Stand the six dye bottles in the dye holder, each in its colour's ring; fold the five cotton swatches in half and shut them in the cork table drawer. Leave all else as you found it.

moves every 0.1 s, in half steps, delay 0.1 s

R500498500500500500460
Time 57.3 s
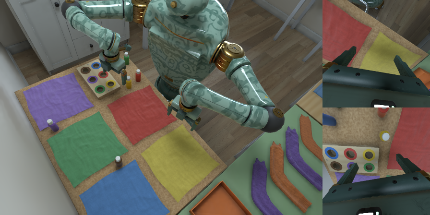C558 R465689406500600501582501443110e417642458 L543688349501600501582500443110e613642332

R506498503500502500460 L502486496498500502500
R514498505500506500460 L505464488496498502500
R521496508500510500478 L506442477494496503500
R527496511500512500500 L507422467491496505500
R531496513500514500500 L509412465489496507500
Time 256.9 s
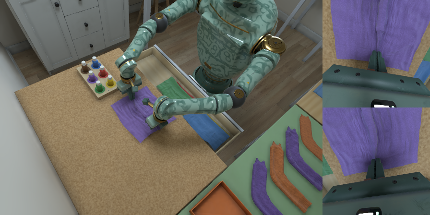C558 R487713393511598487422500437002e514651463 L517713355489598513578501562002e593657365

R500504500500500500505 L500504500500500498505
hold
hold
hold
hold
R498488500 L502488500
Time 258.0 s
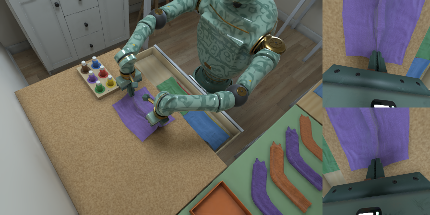C558 R487703393511599487422500437002e512645465 L517703355489599513578500562002e593652364

R512438521 L512438521
R517442530 L515440530
R519444536 L519444536e517484488
R520448540 L521450536
R518452544 L516454542
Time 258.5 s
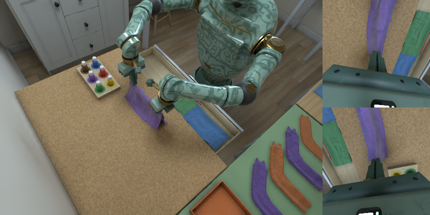C558 R490685400511599486422500438002e503633479 L520686363489599513578500562002e598644360

R513456550500502500500 L511456549500502500500
R502468559 L505470557
R494482564 L496482562
R490492565 L489490567
R485496567 L487496567
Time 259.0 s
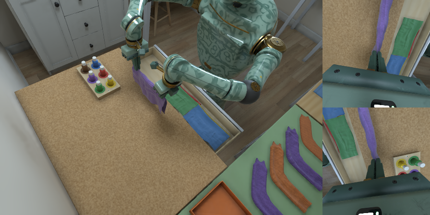C558 R492677413510598486421499438002e497629492 L522678375489599513579500562002e597641360

R483498567 L485498567502500500500
R483500567 L483500567
R486500565 L486500565
R486498565 L486498565
R483498567 L486498565e469508529
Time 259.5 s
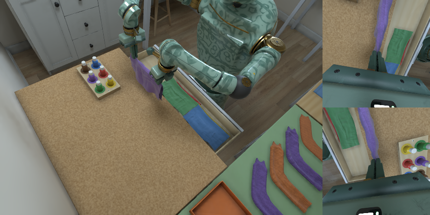C558 R488677432510598486421500438002e493629510 L517677394490599514579500562002e590641366

R483500567 L485498567
R486500565 L485500567
R485498567 L488500565
R489500567 L492502565
R496504566 L495504568
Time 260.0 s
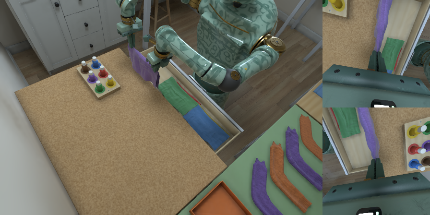C558 R483677450511598486421500438002e492629528 L513677412490599514579500562002e582642374

R500516562 L500514562
R503528555 L505528555
R503546534 L505546533
R502560516 L505560515e500548504
R504566504 L504566504
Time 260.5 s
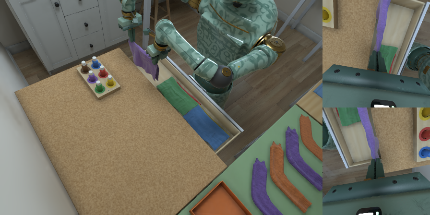C558 R483683465511598486421500438002e494634542 L513684427489599513579500562002e578647381

R504566502 L504566502
R504566502 L504566502
R506564505 L506564503
R513562509 L513562509
R521556516 L523554516
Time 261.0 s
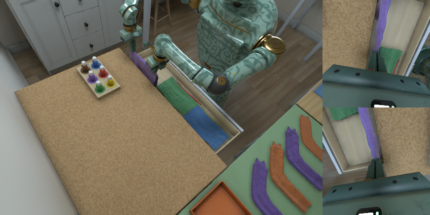C558 R484702466511598486421500438002e494641543 L514702428490599514579500562002e579659381

R534542527 L536542526
R545530536 L545532535e514538497
R550526539 L550526539502500498500
R548530539502500498500 L548528539502500496500
R545534536505500494500 L547534535503500494500e510518499
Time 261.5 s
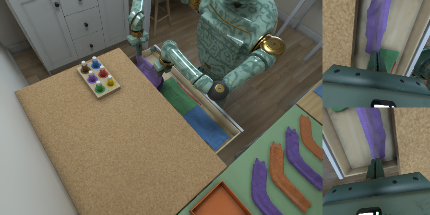C558 R494714473511598486421500438002e497646551 L524714435489598514579500562002e583670380

R543540534505500492500 L543540532505500494500e510518499
R541544532505500494500 L541544532507500493500
R539546532507500495500 L541546530505500492500
R535542528505500494500 L535542528505500494500
R528538523502500496500 L530536523504500496500
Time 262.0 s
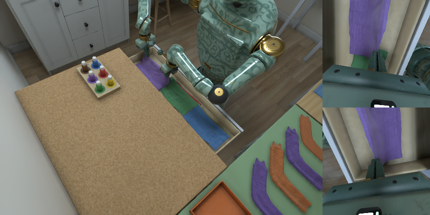C558 R506725482516598490421507439002e500650556 L535726445495598518578493562002e586677381

R522530518502500496500 L523528516502500496500
R517520514 L515520512
R509510507502500498500 L509510507
hold
R500498500
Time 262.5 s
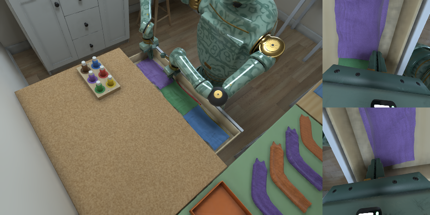C558 R511732487519598493422511439002e501653558 L541733449497598520578490561002e588682382

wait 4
L500500498
hold
hold
hold
R500500502500500500522 L502498500500500500522
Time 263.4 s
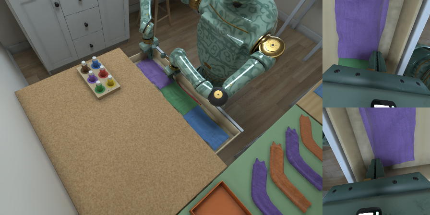C558 R511732487519598493422511439002e501653558 L541733449497598520578490561002e588682382

hold
hold
hold
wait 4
R502500498
hold
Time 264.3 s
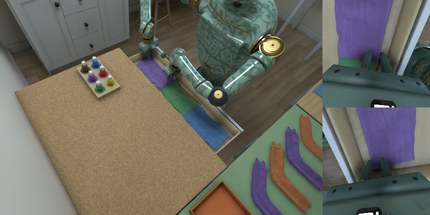C558 R511732487519598493422511439024e501653558 L541733449497598520578490561024e588682382

hold
R500498500
hold
R500496500 L500496500
R500478500 L500478500
R498454500 L500456498
R490434495500500502500 L493434491498500502500
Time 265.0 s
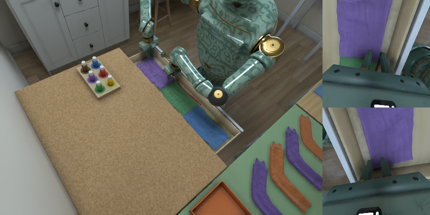C558 R511729486519598492422511439024e501652558 L541729448497598520578490561024e588681381

R481420490498500504500 L486420483498500504500
R473416485495500506500 L480418476495500506500e485450487
R470418483493500507500 L477420472493500507500e487450489
R468428483495500508500 L476428474495500508500
R471438483495498506500 L478438476495500506500
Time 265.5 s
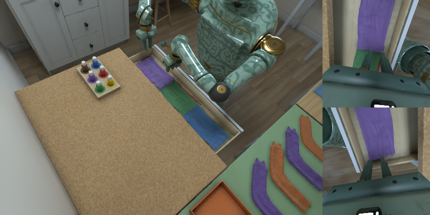C558 R504708483514598488421504439024e502646560 L535708443492598516579496562024e584668378

R477450486496500504500 L482450480496500504500
R485464490498500504500 L487464487496500504500
R492480495 L494482495
L500494498
hold
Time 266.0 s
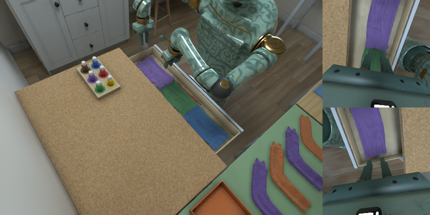C558 R499698480511598487422500438024e501643559 L532698439489599513579500562024e582659376

hold
R519500490502500500506 L508494481
R536502477504500500500e485492470 L516488459
R552502463506500499500e476490453 L522480436
R565502456508500499500 L527476424
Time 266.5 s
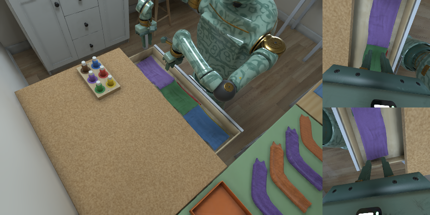C558 R504699477511599489421501438030e500642556 L534697433489599513579500562024e585658373

R571502453510498499500 L530476417
R571500453508498499500 L530476417
R571500455508500499500 L530474417
R571504455508500497500 L530476419
R571508457508498497500 L530478419e562488466
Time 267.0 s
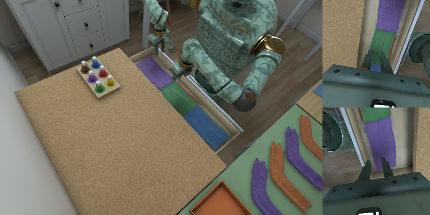C558 R523699464511599498422508438030e492641535 L542690410489598514579500562024e601653358

R572510461508498497500 L534476419
R574514465506500497500 L540478423
R576520467506500497500 L547482426
R575522469506498497500 L551484427
R575520471506498497500 L555486429
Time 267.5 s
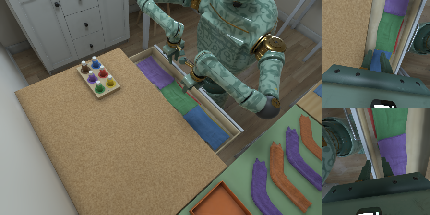C558 R543704453514599506423514438030e491644510 L553684388489598514579500562024e620649349

R575520471506500497500 L557486431
R575522471506500499500 L557486431
R575528475506500499500 L555486431
R572534483504498496500 L555486431
R559540494 L550486437
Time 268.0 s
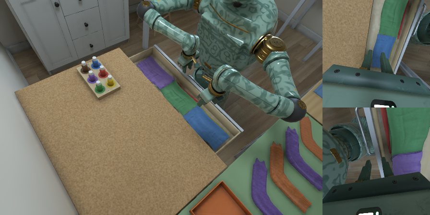C558 R563711446516598513424520439030e498651486 L568681368489598514578500562024e641645346

R548542505500500500500 L544488444
R535534507 L534492457498500498500
R525524507 L525494472
R514512505 L513496485
R504504502
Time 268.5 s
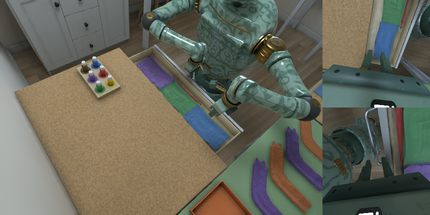C558 R574720446516598513424521439030e504659478 L578678356489598514579500562024e653643346

hold
L500498502
hold
hold
hold
L500498502
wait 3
R504510502495500506496
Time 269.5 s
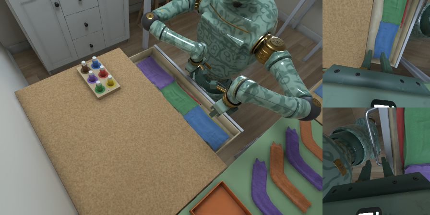C558 R574720446516598513424521438030e505660477 L578678356490599514579500562024e654643346

R505522507491500511500
R509532507489500513500
R509540507489500513500
R507542507493500509500
R504538504
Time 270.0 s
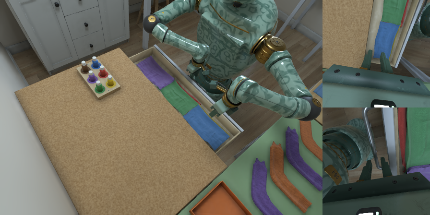C558 R575727448507600506422509437026e507662475 L578678356490599514579500562024e654643346

R502530502
R502520502
R500508500
R500502500
hold
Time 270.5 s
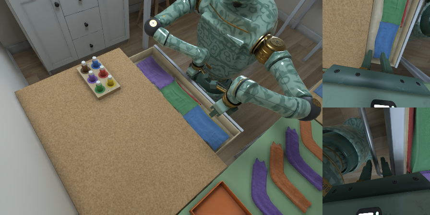C558 R576734448505600505422507437026e508665474 L578678356490599514579500562024e654643346

hold
R500498500500500500492
hold
hold
R502500502500500500492
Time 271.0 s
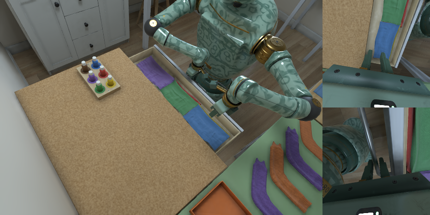C558 R576734448505600505422507437018e508665474 L578678356490599514579500562024e654643346

hold
R502500502500500500496
hold
R502500502500500500495
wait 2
R492500495498500502500
R481500486
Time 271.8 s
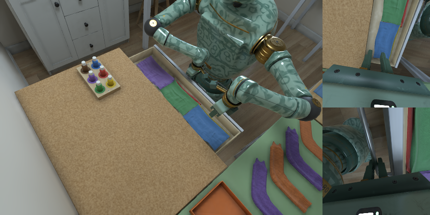C558 R576734448505600505423507437012e508665474 L578678356490599514579500562024e654643346

R465500472496500504500
R452500461493502507500
R446500457493502509500 L498502500
R448500457493502507500
R446500457491502511500
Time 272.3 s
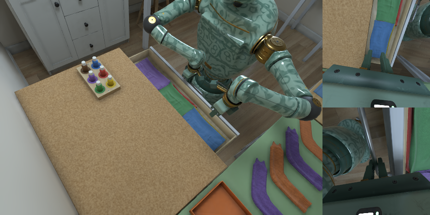C558 R568734442503600503423504437012e506663476 L578678356489599514579500562024e654643346

R444500454486502517500
R444500454484502519500
R444500452482502520500
R444500452482502520500
R444500452484502521500
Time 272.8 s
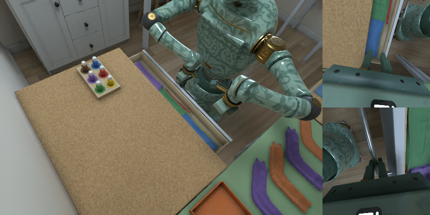C558 R556734432490599492423487437012e505658476 L578678356490599514579500562024e654643346

R444500452484502521500
R444500452482502520500
R444500452482502520500
R444498452484502519500
R448498455489502513500
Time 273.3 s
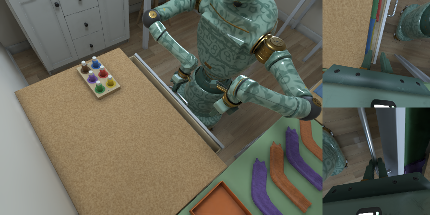C558 R544734422475595480427468440012e505654475 L578678356490599514579500562024e654643346

R450498457
R450498457
R450498457
R454498457
R458498462
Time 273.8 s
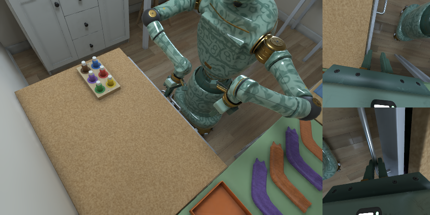C558 R533734414472593478428464441012e505653475 L578678356490599514579500562024e654643346

R467498469
R472498473
R482498480
hold
hold
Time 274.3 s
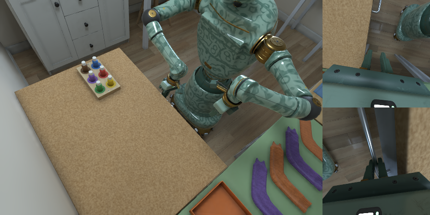C558 R528734410472593478428464441012e505654475 L578678356490599514579500562024e654643346

R486498483
R482498480
hold
hold
R491498489496500504514
R500498498
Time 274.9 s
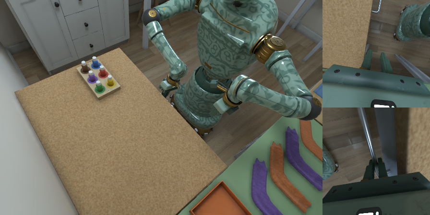C558 R528734410472593478428464441017e505654475 L578678356489599514579500562024e654643346

R511502509
R507494507
R507476509
R513456511
R521438516
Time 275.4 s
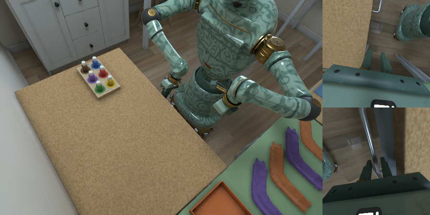C558 R529731411471593476428462442026e505652475 L578678356490599514579500562024e654643346

R524428518
R526422521
R524422520
R515452513
R506486505
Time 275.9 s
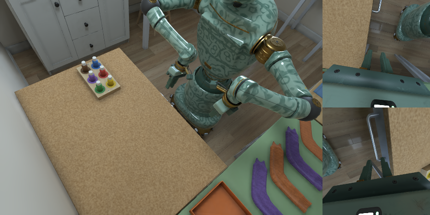C558 R535711415471592476428462442026e503639477 L578678356490599514579500562024e654643346

hold
hold
R492488515502498496540 L500498502500500500540
R483476532507496493540 L500498502500500500540
R471466547509496491540 L500498502500500500540
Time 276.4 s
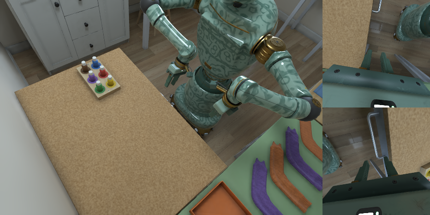C558 R534709418473594477428465440059e502637479 L578678356490598514579500562042e654643346

R466460559511494489540 L502498500500500502540
R464458563513492487527 L502498500500500502540
R464456565513492487500 L502500502500500500514
R462456565513494487500 L500500500
R462456565513494487500
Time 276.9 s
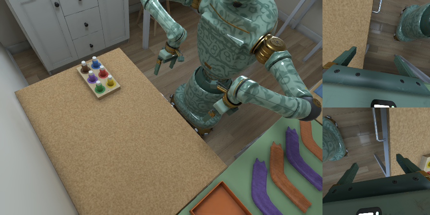C558 R525698434485598486429479433110e495630498 L578678356489598514579500562110e654643346

R462454565513492487500
R464456563513492489500
R466460559511494489500
R471464551511494489500
R478472540509496493500
